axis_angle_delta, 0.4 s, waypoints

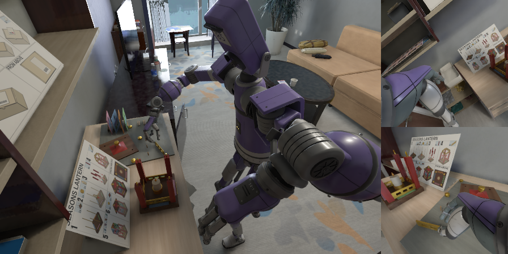R 446 -238 69, -26 46 -85, 93 34 -10, 16, tips 15 31 124, 24 62 125, 6 62 125, -10 40 66. L 300 500 462, 0 0 -100, -100 0 0, 96, tips 15 12 123, 21 -106 124, 4 -106 125, -13 -107 122. Base. Camera 414 689 893, -15 -76 -63, -97 23 -4

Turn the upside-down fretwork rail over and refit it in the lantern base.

right position: -1.3 2.9 0.0; rotation: -0.85 -0.52 0.11 26.6; thumb: 0.0 0.0 0.0; index: 0.0 0.0 0.0; middle: 0.0 0.0 0.0; ring: 0.0 0.0 0.0
left position: 0.0 0.0 0.0
